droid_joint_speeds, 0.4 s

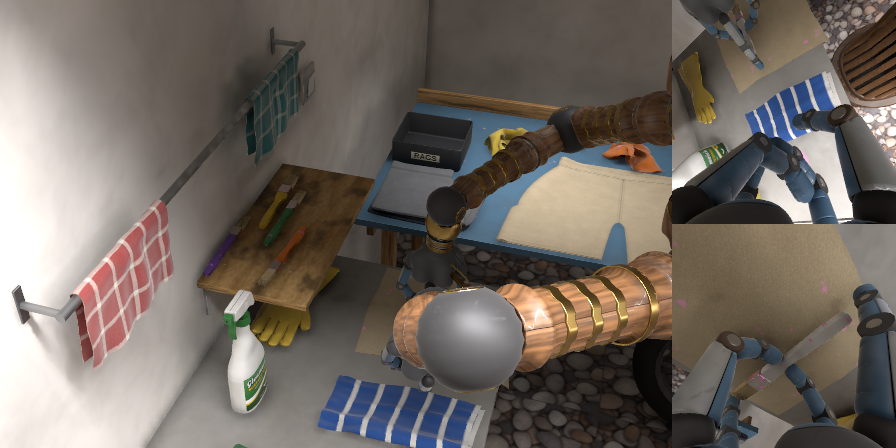R joints 59 60 -108 119 52 -88 63, 545 -188 944, 8 0 -100, 100 3 8, 15, tips 0 -17 163, 124 0 173, 0 17 163, -125 0 173. L joints 56 110 -125 138 67 -24 106, 487 141 1099, 14 -45 -88, -95 -30 0, 38, tips 0 30 175, -27 0 110, 0 -27 179, 12 0 140. Torso joints 504. Base. Camera 279 1205 2206, 27 -76 -59, -95 -32 -1

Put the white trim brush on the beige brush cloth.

[0.08, -0.04, -0.13, 0.20, -0.06, -0.08, 0.20, 1.00, 0.000, 0.002, -0.002, -0.002, 0.000, 0.000, 0.000, 0.000, 0.000, 0.000, 0.000, 0.000, 0.00, 0.00, 0.00, 0.00, 0.00, 0.00, 0.00, 0.81, 0.000, 0.000, 0.000, 0.000, 0.000, 0.000, 0.000, 0.000, 0.000, 0.000, 0.000, 0.000, 0.002, 0.000, 0.000, 0.000]
